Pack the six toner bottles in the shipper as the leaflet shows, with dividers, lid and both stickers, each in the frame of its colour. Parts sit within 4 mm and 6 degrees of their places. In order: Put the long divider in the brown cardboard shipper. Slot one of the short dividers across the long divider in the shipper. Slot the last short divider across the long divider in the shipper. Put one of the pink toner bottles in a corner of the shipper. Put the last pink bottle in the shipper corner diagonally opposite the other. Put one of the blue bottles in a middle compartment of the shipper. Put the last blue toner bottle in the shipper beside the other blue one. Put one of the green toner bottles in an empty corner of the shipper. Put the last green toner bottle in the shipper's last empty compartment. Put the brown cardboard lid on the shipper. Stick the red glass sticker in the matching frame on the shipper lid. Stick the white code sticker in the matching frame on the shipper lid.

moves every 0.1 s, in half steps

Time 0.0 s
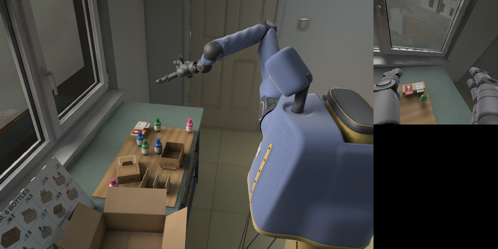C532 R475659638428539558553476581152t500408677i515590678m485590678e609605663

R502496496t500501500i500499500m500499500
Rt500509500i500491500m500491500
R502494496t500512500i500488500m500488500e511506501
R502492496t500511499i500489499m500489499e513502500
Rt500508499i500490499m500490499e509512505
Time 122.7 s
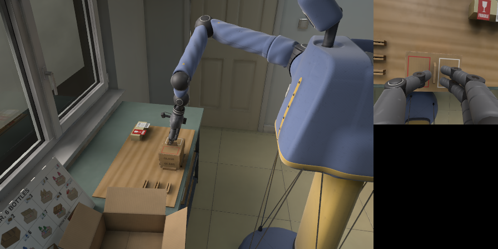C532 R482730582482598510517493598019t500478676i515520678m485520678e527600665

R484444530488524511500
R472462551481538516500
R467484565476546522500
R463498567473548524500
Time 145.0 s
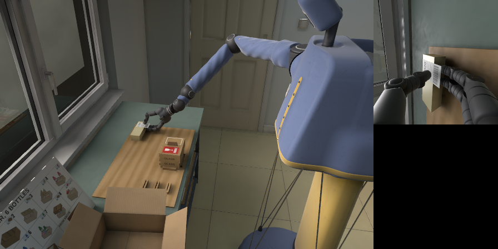C532 R439757659423562513562578490020t500478677i515520678m485521678e576635707

hold
hold
Rt500504500i500495500m500496500
Rt500505500m500495500
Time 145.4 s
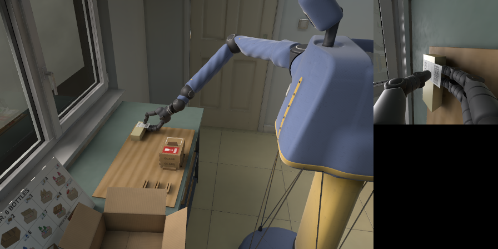C532 R439756659423562513562578490019t500479677i515520678m485520678e576635707

Rt500505500i500494500m500495500
Rt500505500i500494500m500495500
Rt500505500i500494500m500495500
Rt500505500i500494500m500495500
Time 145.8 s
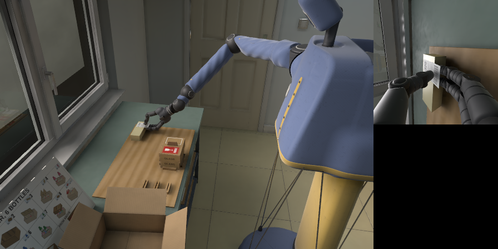C532 R439756659423562513562578490006t500485677i515512678m485514678e576635707

Rt500505500i500494500m500495500
Rt500505500m500495500
Rt500503499i500497499m500498499
Rt500507496i500494497m500495497
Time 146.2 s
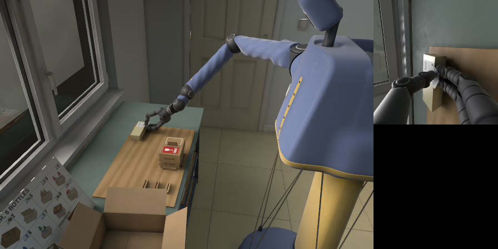C532 R439756659423562513561578490000t500489677i515508679m485509678e576635707

Rt500512493i500490494m500492495
Rt500513493m500492496
R502494498t500513494i500491496m500492497
R496476499
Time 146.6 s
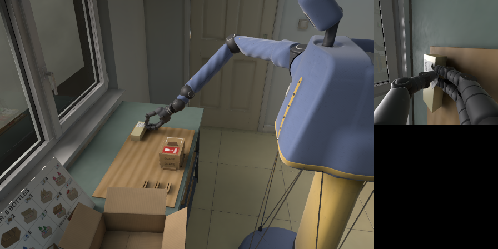C532 R438756659423562513561578490000t500490675i515506677m485507676e576635707

R486456501m500493498
R478444503
R476440501t500510496i500493497m500495498
R490424500t500508497i500495498m500496499e510468508
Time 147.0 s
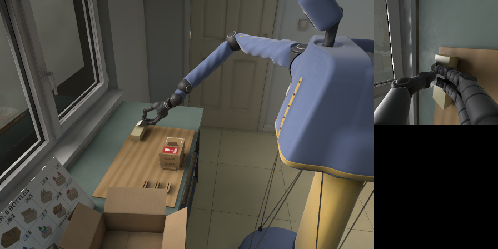C532 R434746660423562513561578490000t500491676i515506677m485507677e576631708

R507412492e519458514
R528416469500500498500t500509496i500494498m500496498
R547432443t500510495i500493497m500494497
R559456424499500496500t500511494i500491496m500493496
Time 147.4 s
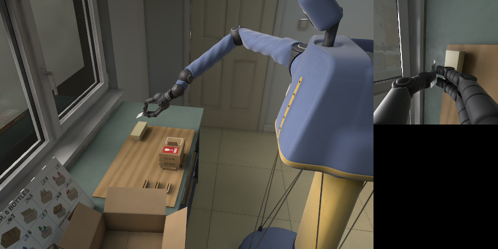C532 R439729654423563512562578490000t500491676i515506677m485507677e581623711

R563472411499500494500t500512494
R562480409499500494500m500493497e484490491
R564480408499500494500e477486489
R564480408501500494500e468490484
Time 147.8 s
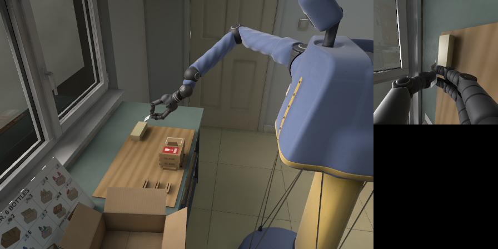C532 R451725638425565512564576489000t500491675i515506677m485507676e579621710

R566480408501500494500e461490480
R564482406499500494500e453490473
R564480406499500494500e442486468
R564480406501500494500e427484456
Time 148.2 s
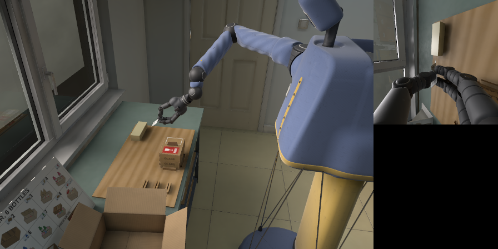C532 R467720616428568511567573489000t500491675i515506677m485507677e569618704

R564484408501502494500e414480443
R561500413e408488436
R556518420499500496500e412498433
R548534436499500494500e428510442
